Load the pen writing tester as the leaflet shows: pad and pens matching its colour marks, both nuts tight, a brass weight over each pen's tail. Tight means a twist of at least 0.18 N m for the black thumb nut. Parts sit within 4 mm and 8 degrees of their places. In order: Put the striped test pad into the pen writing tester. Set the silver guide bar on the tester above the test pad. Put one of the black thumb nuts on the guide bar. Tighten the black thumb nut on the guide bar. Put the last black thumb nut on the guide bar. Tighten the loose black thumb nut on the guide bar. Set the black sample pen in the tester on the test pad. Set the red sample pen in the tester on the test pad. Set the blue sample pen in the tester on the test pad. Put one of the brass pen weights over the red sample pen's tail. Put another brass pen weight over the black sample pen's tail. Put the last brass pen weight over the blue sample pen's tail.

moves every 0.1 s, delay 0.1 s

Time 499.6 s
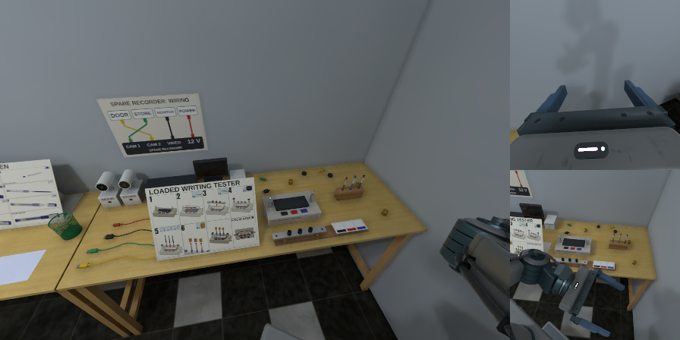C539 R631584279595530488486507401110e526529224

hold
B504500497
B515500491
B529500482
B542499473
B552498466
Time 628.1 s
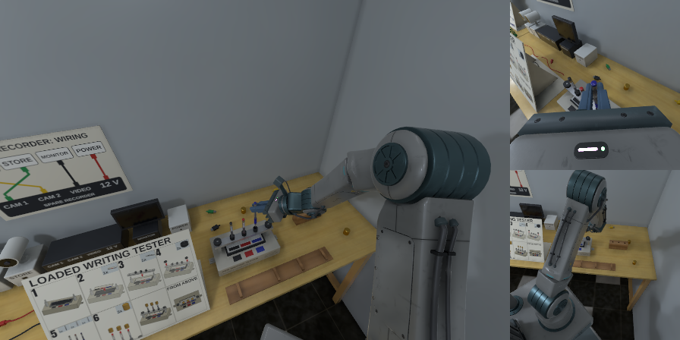C539 R499648375424554537543499590008e554544304

R500506500
R500506500
R500508500
R500512500
R500514500
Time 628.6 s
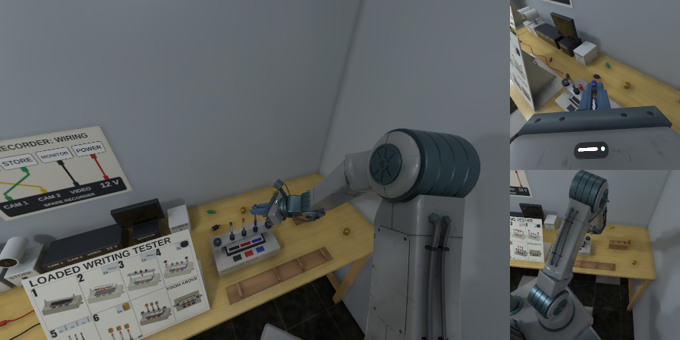C539 R499653375424554537543499590008e554547307

R501515500
R501519500
R501522500
R500521499499500500500
R500515499
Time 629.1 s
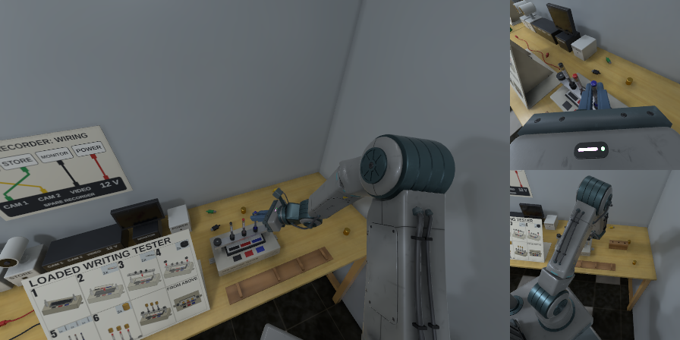C539 R499663375424554537543500590008e556553314

R500508499
hold
hold
hold
R501500499500500500524
hold
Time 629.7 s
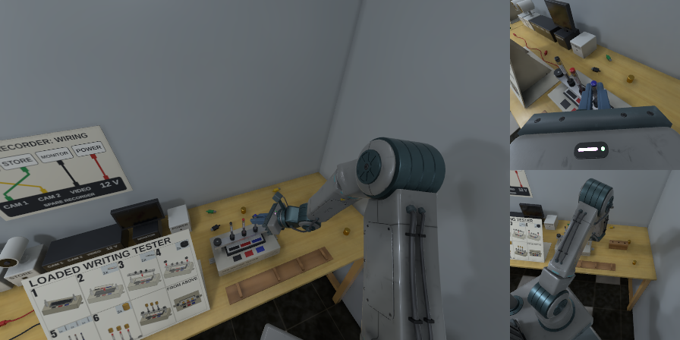C539 R499665375424554537543499590031e556555315

hold
hold
R503494499
R509485496
R513479494500501500500
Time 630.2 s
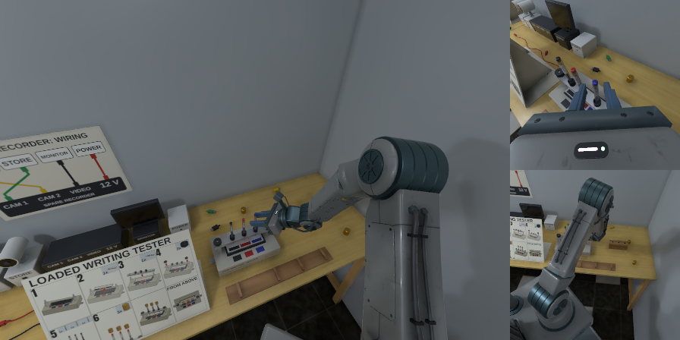C539 R501662374424554537543499590032e557552313

R514479496500503500500
R523482500499507500500
R538486504499511500500
R550490506500511500500
R554494507500510500500
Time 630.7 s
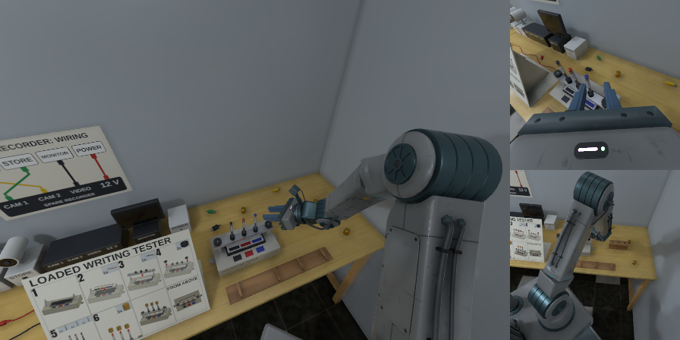C539 R517653375430554547556500583032e561545303

R554497506500508499500
R554498506500507499500
R555499506500506500500
R555500506500505500500
R555500506500506500500e515505500
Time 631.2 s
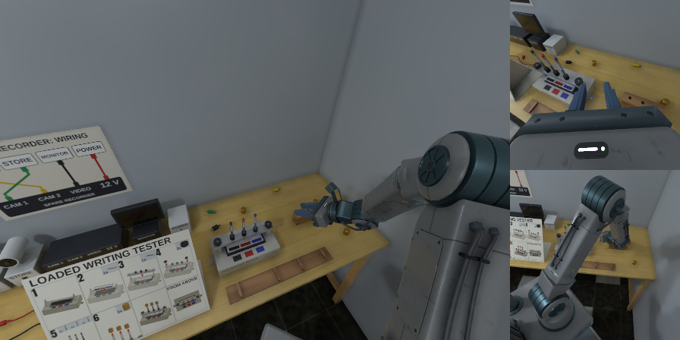C539 R551652377438555556567499574032e571545300

R555501506500507500500
R554504507500507500500
R555507507500508500500
R554511506500510500500
R553516506500511499500
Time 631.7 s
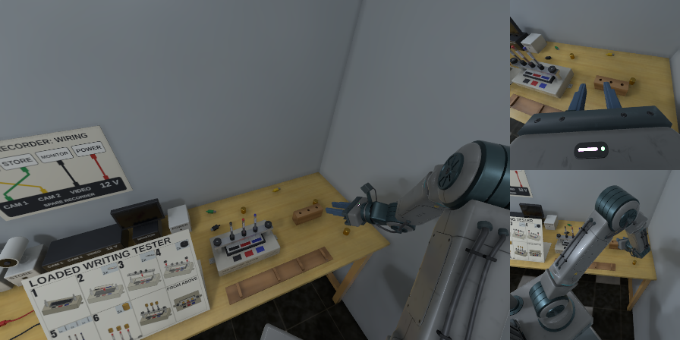C539 R577655380446555564577500564032e581550301

R551523506500511499500
R547529506500512500500
R541536505500513500500
R533543504500513499500
R524547503500512499500
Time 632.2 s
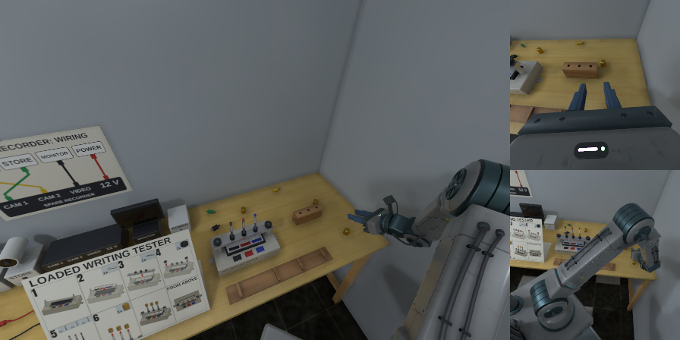C539 R603675382464555575590499544032e594564307

R514548503500511500500
R506542503500509500500
R500532504499505500500
R498520504
R499508502500501499500e497507506
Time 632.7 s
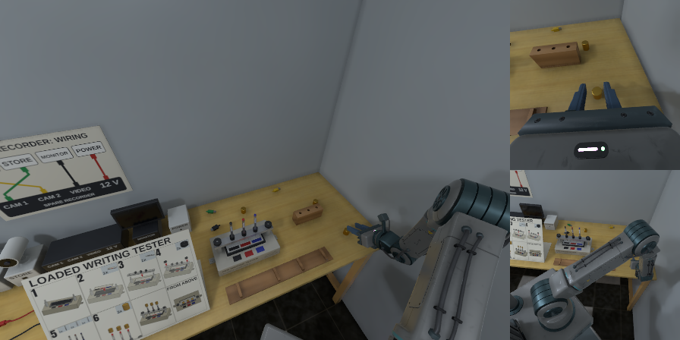C539 R605692384471556578594500535032e600578313

hold
R500499499
hold
R500505503500500500514
R498513508
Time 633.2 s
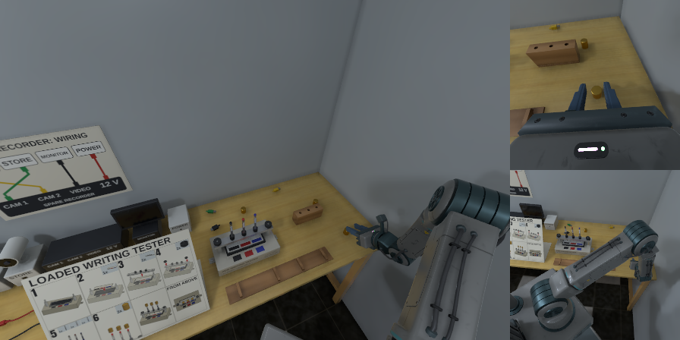C539 R605693385472556578594499534044e599579314

R497518509
R498517507
R499515504
R499515503
R499512502
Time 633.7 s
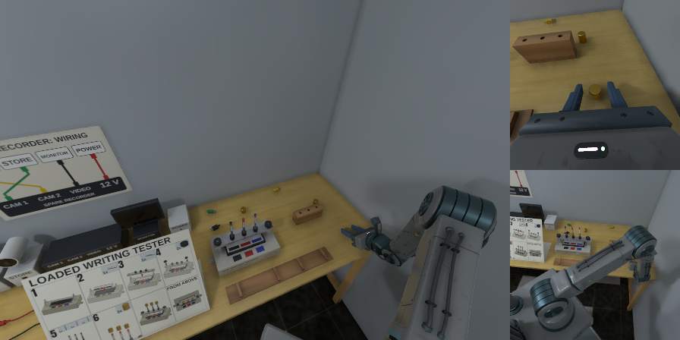C539 R604702388472556578594499534046e600587317

hold
hold
R500500500
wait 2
R500500500500500500472
hold
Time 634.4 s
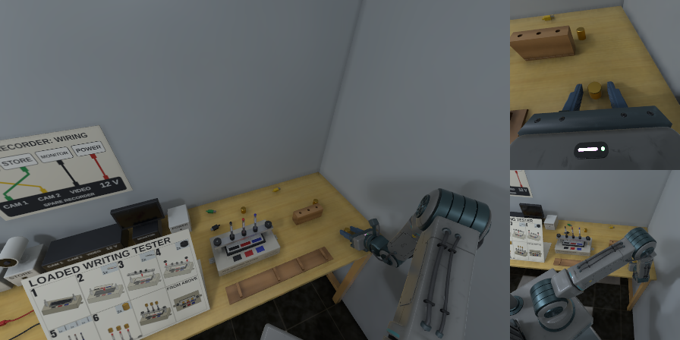C539 R604703388472556578594499534046e600588318

hold
hold
R500497500
R500486500500499500500
R499472499500498500490
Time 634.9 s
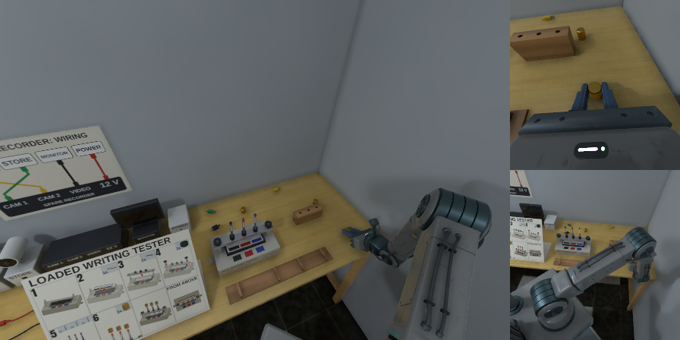C539 R604701388472556578594499535025e600586317

R499458499500496500500
R497449499500494500500
R495445499500493500500
R492445498500493500500e483462484
R488446498500492501500e480464484
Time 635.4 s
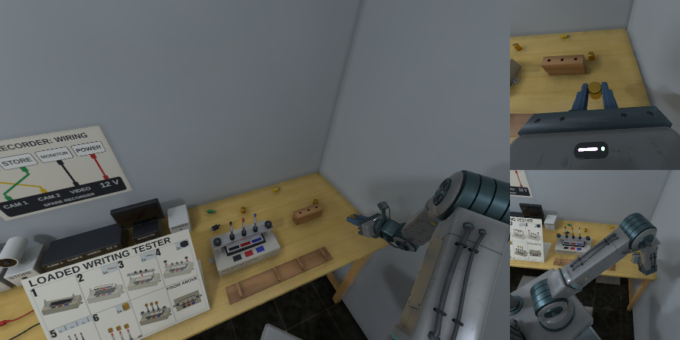C539 R602674388464556575590499544025e593566309

R483447497500491501500
R479449496500491500500
R474451495500491500500
R468455495500491500500
R463459494500491500500
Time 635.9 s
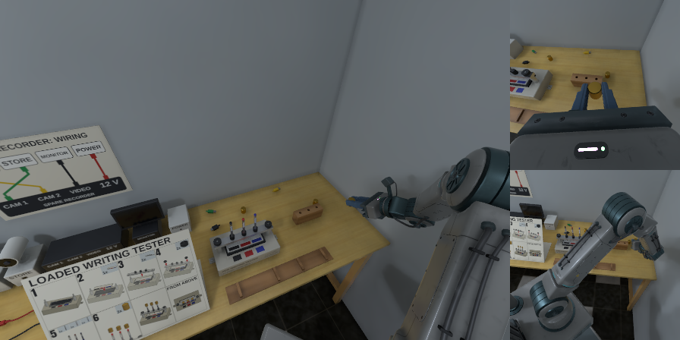C539 R589647386453556568582499558025e581549299

R457464493500490500500
R453470492500490500500
R451476491500491501500
R448482491500492501500
R446488491500492500500
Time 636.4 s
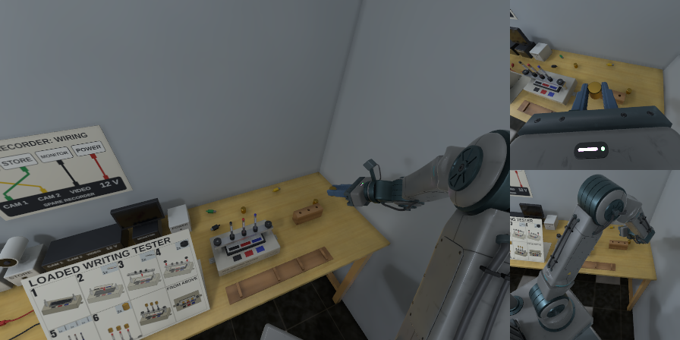C539 R563632382442556559571499570025e569538291

R445492491500492500500
R445496491500493500500
R445498491500494500500
R445500490500495500500
R446500490500496500500
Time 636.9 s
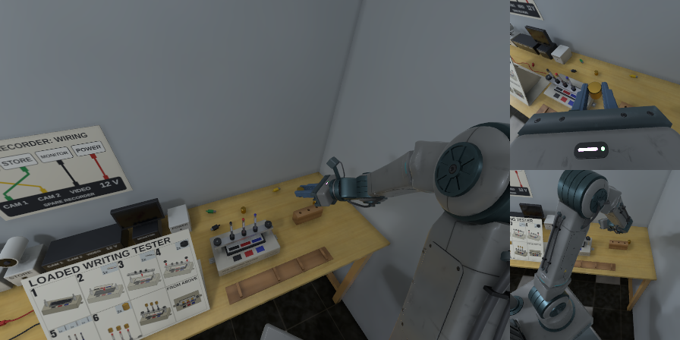C539 R533630377435556551562499579025e559534287

R446500491500496500500
R445501491500495501500
R445503491500494501500
R446504491500494500500
R448506491501492500500
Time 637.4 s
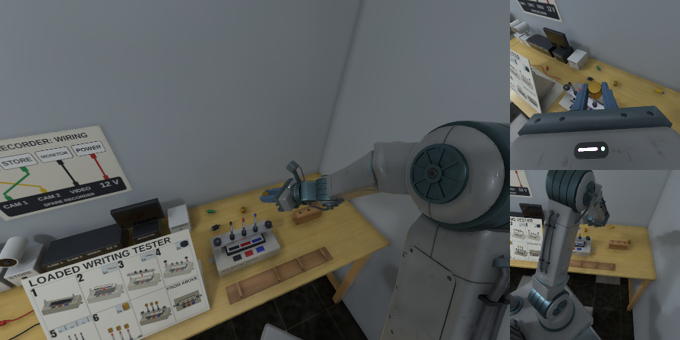C539 R500632373430556544553499585025e551534288

R453509491501490500500
R471513494500492500500
R488515497500495501500
R498510499
R501504500500499500500
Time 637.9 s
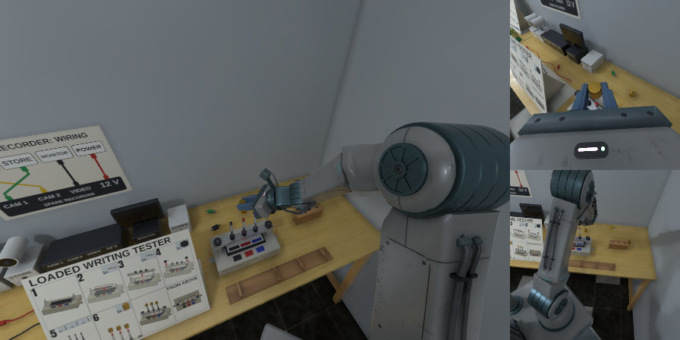C539 R489638371425555536543499590025e549538295

R500500499
hold
R500501500
R500511499
R500521499
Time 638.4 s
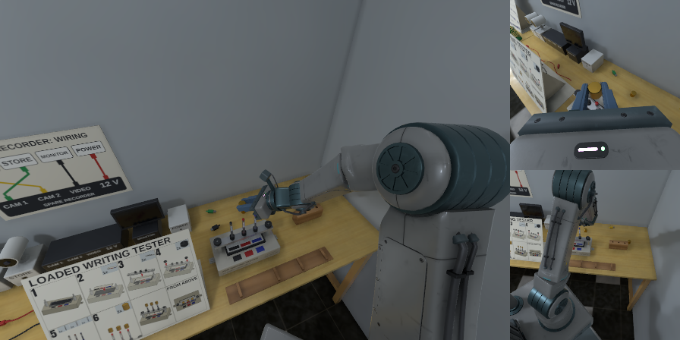C539 R489641371425556536543499590025e549539297

R500525499
R500523499e497511516
R500517499
R500512499
R501509499
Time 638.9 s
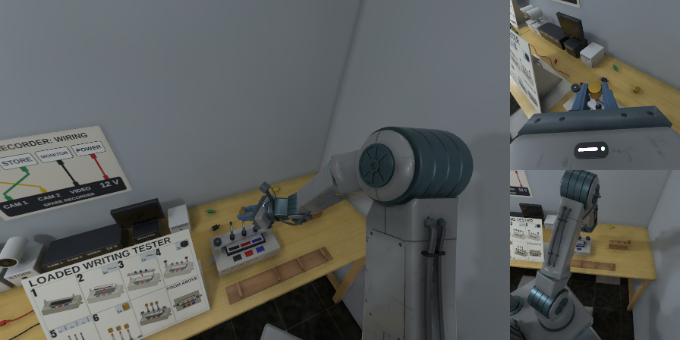C539 R489651370425556536543499590025e549544304

R501506500
R500507500
R500508501
R500509501
R501508501
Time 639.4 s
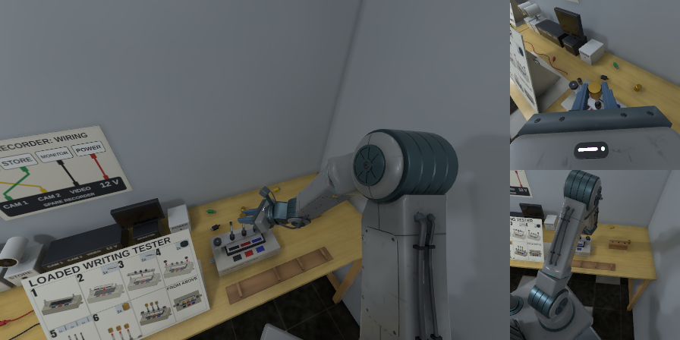C539 R489655370425556536543499590025e549547308

R501505500
hold
hold
R500500500500500500515
R500500500500500500514
hold
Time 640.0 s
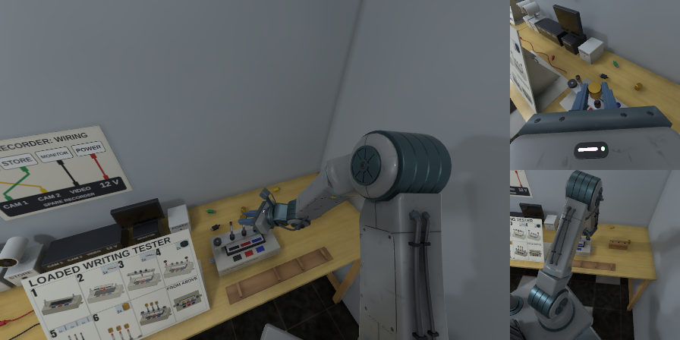C539 R489657371425556536543499590039e549548309

hold
R500498500
R502488499
R505478499500501500500
R511479505498505497500
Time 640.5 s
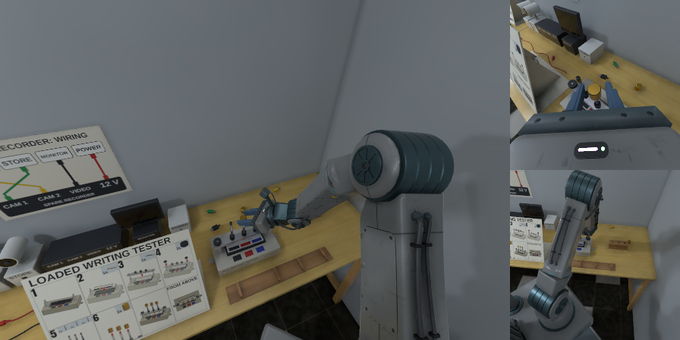C539 R489653370425556536543499590039e549545305

R520486513496510493500
R532491523496511492500
R542494530496510493500
R548497534496509494500
R548498534496508495500
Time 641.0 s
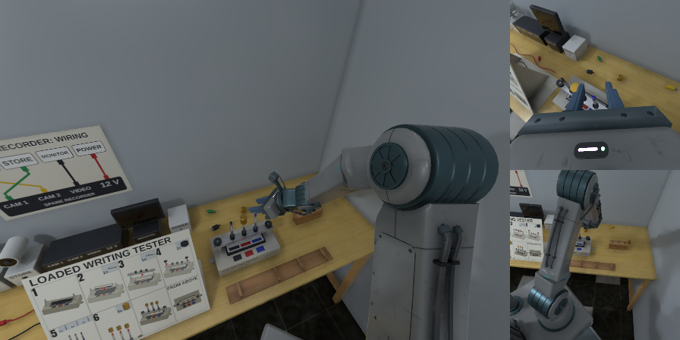C539 R506647381439566544558499582039e551541300

R547499534497507496500
R547500534498506496500
R547501533498505497500
R547501533497505497500
R547502533497507496500
